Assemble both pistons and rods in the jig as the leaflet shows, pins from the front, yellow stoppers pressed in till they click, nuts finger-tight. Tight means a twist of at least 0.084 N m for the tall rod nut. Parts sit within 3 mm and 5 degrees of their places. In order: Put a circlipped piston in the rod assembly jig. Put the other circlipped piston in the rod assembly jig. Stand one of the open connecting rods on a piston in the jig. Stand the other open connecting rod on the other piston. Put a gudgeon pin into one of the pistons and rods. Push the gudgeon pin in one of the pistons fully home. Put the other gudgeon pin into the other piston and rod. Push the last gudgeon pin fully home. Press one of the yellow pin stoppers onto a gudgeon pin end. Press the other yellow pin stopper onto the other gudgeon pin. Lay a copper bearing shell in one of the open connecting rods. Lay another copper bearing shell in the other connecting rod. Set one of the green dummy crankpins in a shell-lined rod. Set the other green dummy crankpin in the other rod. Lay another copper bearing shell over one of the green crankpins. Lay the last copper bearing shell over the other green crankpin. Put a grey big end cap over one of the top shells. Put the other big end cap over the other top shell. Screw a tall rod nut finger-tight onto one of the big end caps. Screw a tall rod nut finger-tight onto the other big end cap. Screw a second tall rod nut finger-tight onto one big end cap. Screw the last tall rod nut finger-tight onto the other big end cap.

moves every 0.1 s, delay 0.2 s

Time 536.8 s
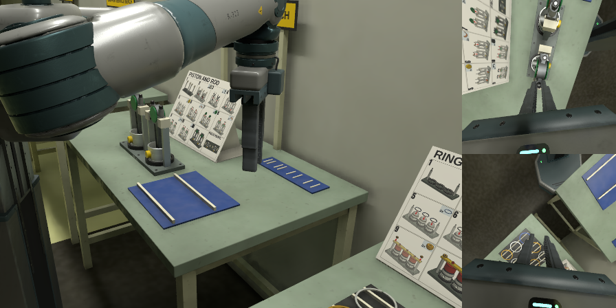C522 R503572410500600500531500595026e449520346 L403594636500600500424500436012e319528641

L499500500500578499500e499508500
L499500500500577499500
L499500500500577499500e500509500
L500500500500577499500
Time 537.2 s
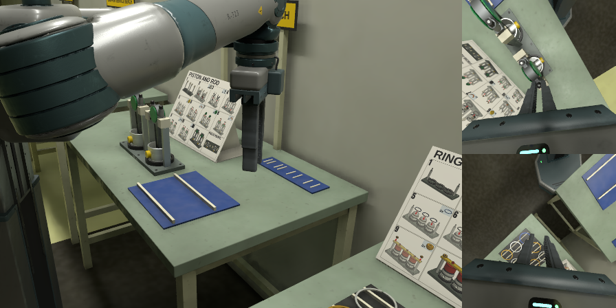C522 R503572410500600500531500595026e450520346 L403594636500600500401500512012e319530641

L500500500500578499500e502509501
L500500500500573499500
L500500500500553499500
hold
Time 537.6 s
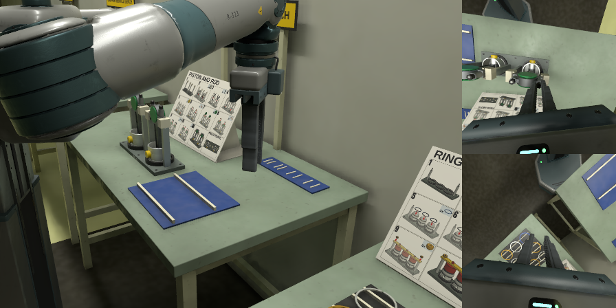C522 R503572410500600500531500595026e450520346 L403594636500600500440500580012e319532641

L499500499500513500500
hold
hold
hold
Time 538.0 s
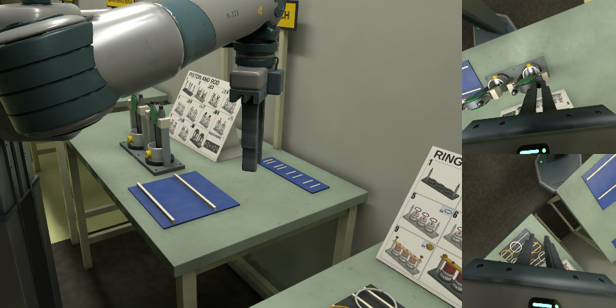C522 R503572410500600500531500595026e449520346 L403594636500600500463500593012e319532642

hold
hold
hold
hold
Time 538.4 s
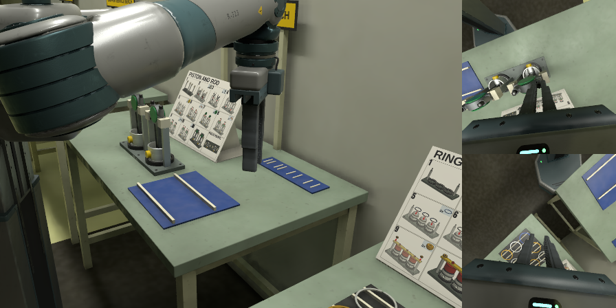C522 R503572410500600500531500595026e449520346 L403594636500600500463500593012e319532642

L499500500500500500514
L499500500500500500509
L499500500500499499500e501505500
L499500500500481499500e499503499
